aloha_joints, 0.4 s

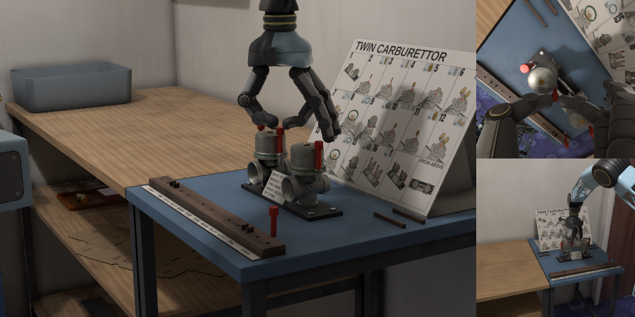R joints -41 50 -47 94 43 56 35, 764 130 936, 0 0 -100, 56 -83 0, 7, tips 0 -17 158, 30 95 176, 0 13 161, -30 95 176. Torso joints 511. Base. Camera -172 -953 1232, 59 77 -24, 79 -62 -3
[-0.724, 0.875, -0.820, 1.640, 0.751, 0.972, 0.613, 0.04, 0.000, -0.017, 0.158, 0.030, 0.095, 0.176, 0.000, 0.013, 0.161, -0.030, 0.095, 0.176, 0.511, 0.000, 0.000, 0.000]

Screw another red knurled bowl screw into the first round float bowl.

[-0.642, 0.787, -0.666, 1.666, 0.604, 0.872, -0.044, 0.08, 0.000, -0.020, 0.158, 0.030, 0.107, 0.170, 0.000, 0.017, 0.161, -0.030, 0.107, 0.170, 0.510, 0.000, 0.000, 0.000]
